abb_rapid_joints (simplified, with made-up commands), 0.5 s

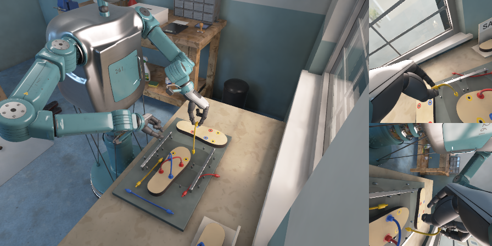R joints 78 70 -92 121 115 -32 -110, 425 -165 163, 59 35 -73, -51 86 0, 10, tips 15 30 124, 15 66 126, 6 44 74. L joints 63 -1 -60 90 14 -99 81, 535 -62 188, 5 -21 -98, -97 -26 0, 2, tips 15 -34 125, 16 -58 126, 6 -44 67. Torso joints 296. Base. Camera 806 -745 817, -33 68 -65, 89 46 3
T_ROB_R: MoveAbsJ [77.9,70.3,-91.6,121.2,114.9,-31.6,-109.6], v10, fine, tool0;
T_ROB_R: g_MoveTo 9.9;
T_ROB_R: Set_thumb [15.1,29.9,124.2];
T_ROB_R: Set_index [15.1,66.1,125.7];
T_ROB_R: Set_middle [6.4,43.5,74.4];
T_ROB_L: MoveAbsJ [63.0,-1.3,-60.4,90.4,14.2,-99.1,81.0], v10, fine, tool0;
T_ROB_L: g_MoveTo 1.7;
T_ROB_L: Set_thumb [15.1,-34.0,124.6];
T_ROB_L: Set_index [16.3,-57.6,125.9];
T_ROB_L: Set_middle [6.4,-43.8,67.3];
Set_torso [296.0];
Set_base [0.0,0.0,0.0];

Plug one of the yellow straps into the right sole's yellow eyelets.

T_ROB_R: g_MoveTo 10.1;
T_ROB_R: Set_thumb [15.0,30.0,124.3];
T_ROB_R: Set_index [15.8,66.6,125.6];
T_ROB_R: Set_middle [6.3,43.5,74.5];
T_ROB_L: MoveAbsJ [65.0,-0.4,-61.3,92.7,20.1,-97.1,70.8], v50, fine, tool0;
T_ROB_L: g_MoveTo 0.0;
T_ROB_L: Set_thumb [15.8,-39.2,123.4];
T_ROB_L: Set_index [16.9,-53.1,124.5];
T_ROB_L: Set_middle [6.3,-43.7,67.1];
